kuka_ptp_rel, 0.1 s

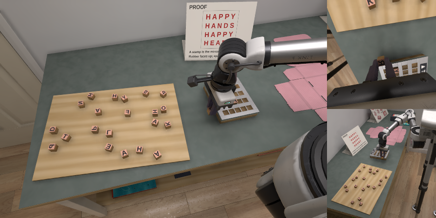R joints 75 105 -99 139 -85 72 -27, 557 -37 86, 0 1 -100, 100 -2 0, 19. Torso joints 662. Base. Camera 244 208 612, 55 -13 -83, -24 -97 0

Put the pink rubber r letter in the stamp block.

PTP_REL {A1 3.10, A2 -0.06, A3 -0.36, A4 -1.26, A5 0.11, A6 -0.07, A7 -4.43}
GRIP(0.0)
